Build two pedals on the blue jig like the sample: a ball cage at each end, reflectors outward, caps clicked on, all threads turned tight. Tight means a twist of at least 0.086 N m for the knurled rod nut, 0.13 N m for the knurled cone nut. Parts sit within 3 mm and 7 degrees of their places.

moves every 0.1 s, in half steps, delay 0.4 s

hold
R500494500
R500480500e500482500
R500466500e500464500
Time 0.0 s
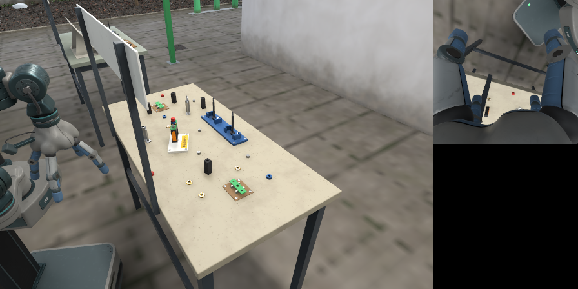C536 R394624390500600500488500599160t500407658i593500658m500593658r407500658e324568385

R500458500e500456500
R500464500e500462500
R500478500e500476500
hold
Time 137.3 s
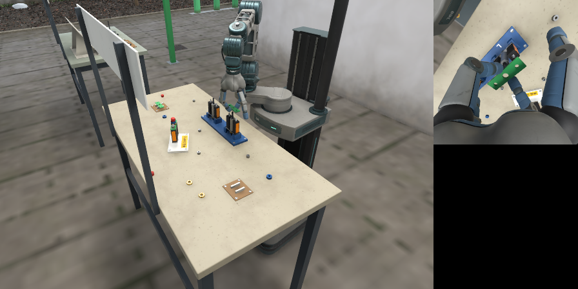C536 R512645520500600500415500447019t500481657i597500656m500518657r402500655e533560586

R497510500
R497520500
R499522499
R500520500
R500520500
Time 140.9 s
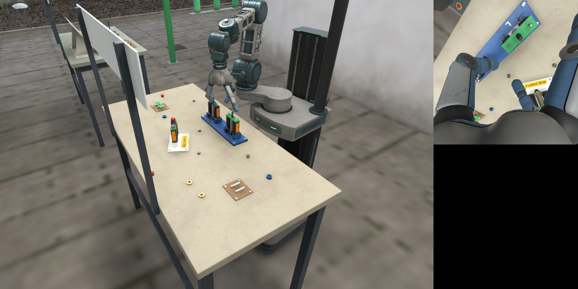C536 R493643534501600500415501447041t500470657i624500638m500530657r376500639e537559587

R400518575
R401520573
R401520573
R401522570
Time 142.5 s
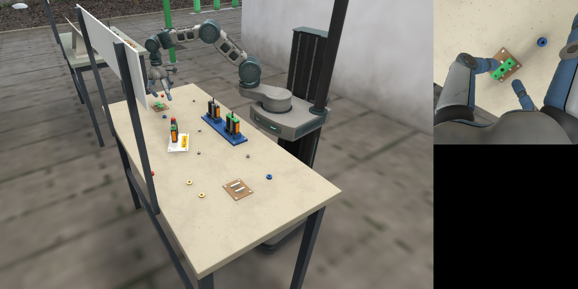C536 R415661594501600500415501447041t500470657i624500638m500530657r376500639e485581589

hold
hold
R501514499
R503528497
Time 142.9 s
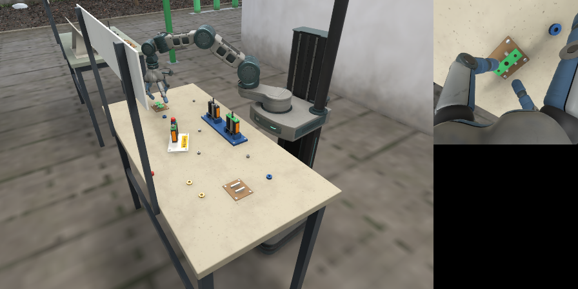C536 R410665598500600500415500447041t500470657i624500638m500530657r376500639e480586590

R501544496
R500552497
R501544499
R500528500
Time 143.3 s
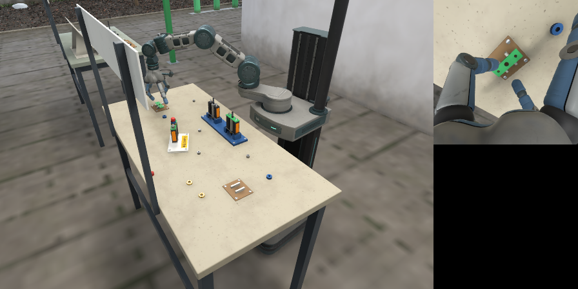C536 R410668598500600500415500447041t500470657i624500638m500530657r376500639e480587590

R501514499
R500504500
hold
hold
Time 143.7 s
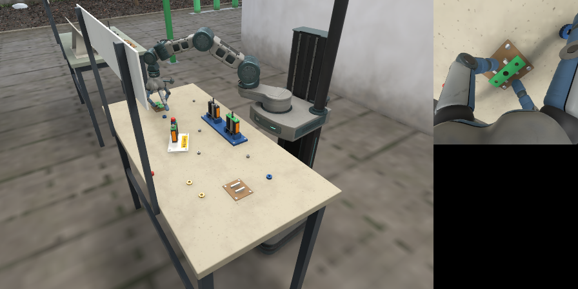C536 R410677597500600500415500447041t500470657i624500638m500530657r376500639e479589590

Rt500504500m500495500
hold
hold
Rt500504500m500495500
Rm500495500
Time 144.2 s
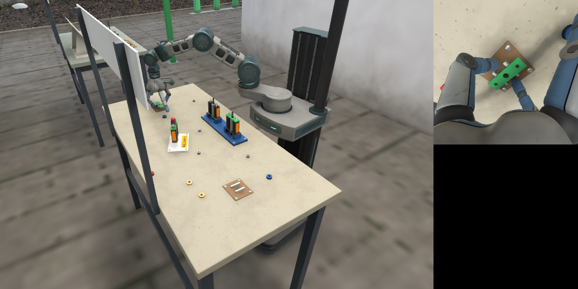C536 R410678597500600500415500447041t500470657i624500638m500530657r376500639e478590590

Rt500504500m500495500
Rt500504500m500495500
Rm500495500
Rt500504501m500495500
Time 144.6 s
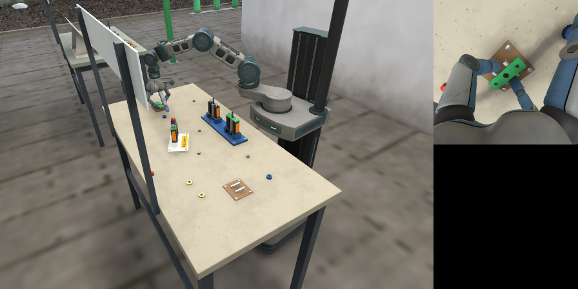C536 R410678597500600500415500447030t500475657i624500638m500524657r376500639e478590590

Rt500499500m500498499
Rt500504498i498500502m500493496r501500501
Rt500507495i494500505m500488493r504500504
Rt500510495i493500506m500486492r507500506
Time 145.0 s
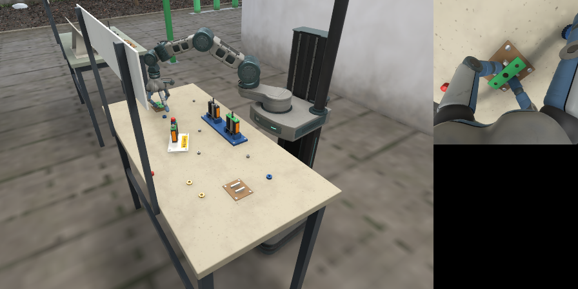C536 R410678597500600500415500447022t500479657i624500638m500520658r376500639e478590590

Ri493500505r507500506
Ri493500505r507500506
Ri493500505m500487494r507500505
Ri493500505r506500505
